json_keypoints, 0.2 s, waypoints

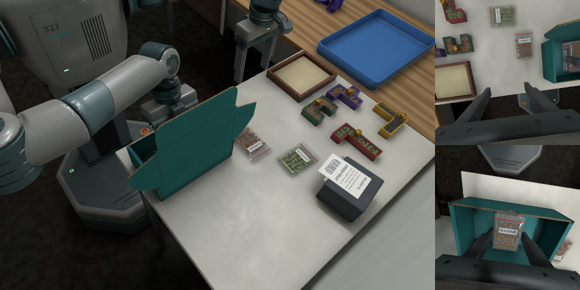R 486 72 55, 26 0 -97, 0 100 0, 75. L 440 352 149, 0 0 -100, 0 -100 0, 91. Base. Camera 887 -173 747, -42 39 -82, 62 78 6
{"right": {"points": [455.1, 72.1, 171.1, 486.3, 24.0, 55.4, 486.2, 119.3, 55.1]}, "left": {"points": [440.4, 352.4, 269.0, 440.5, 296.6, 149.0, 440.1, 408.0, 148.9]}, "base": [0.0, 0.0, 0.000]}

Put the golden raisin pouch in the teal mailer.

{"right": {"points": [455.2, 71.6, 163.4, 486.4, 24.8, 47.6, 486.3, 117.8, 47.3]}, "left": {"points": [440.1, 352.5, 269.1, 440.1, 296.8, 149.1, 439.8, 408.1, 149.1]}}
